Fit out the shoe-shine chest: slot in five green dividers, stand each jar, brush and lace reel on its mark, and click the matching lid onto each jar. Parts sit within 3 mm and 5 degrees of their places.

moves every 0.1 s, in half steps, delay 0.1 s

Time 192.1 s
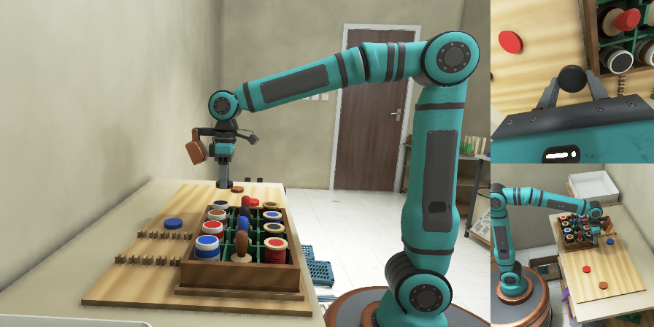C512 R487558460500600500497500400051

R499506386
R500514416
R501512452
hold
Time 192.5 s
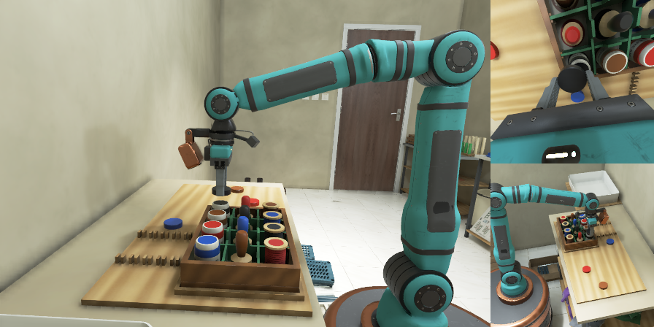C512 R487558444500600500497500400051

hold
hold
hold
R502506500
R500516500
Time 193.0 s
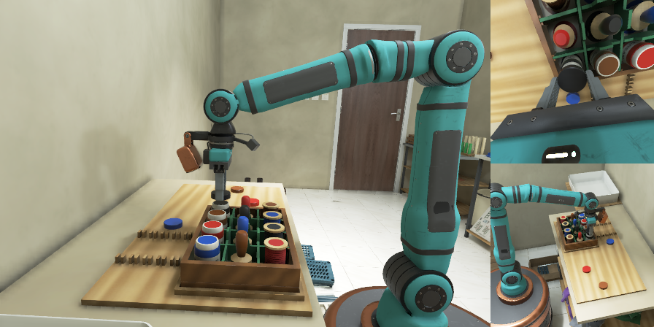C512 R487559441500600500497500400051

R500522500
R500524500
R502522500
R502520500
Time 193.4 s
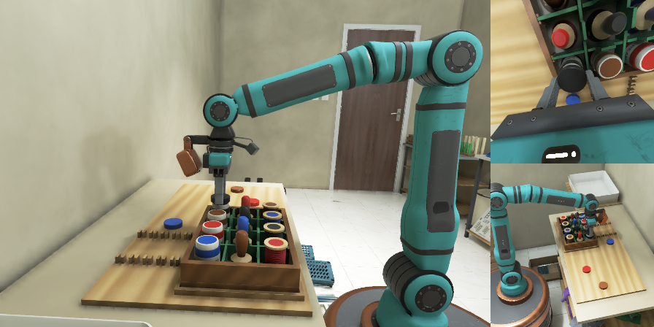C512 R486562441500600500497500400051

R502518500
R502518498
R502518498
R502522500
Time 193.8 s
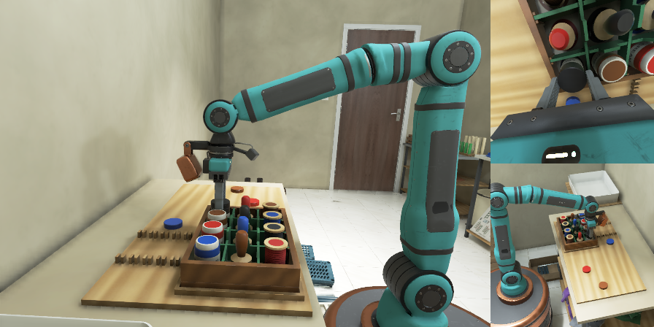C512 R486566441500600500497500400051

hold
R502522500
hold
hold
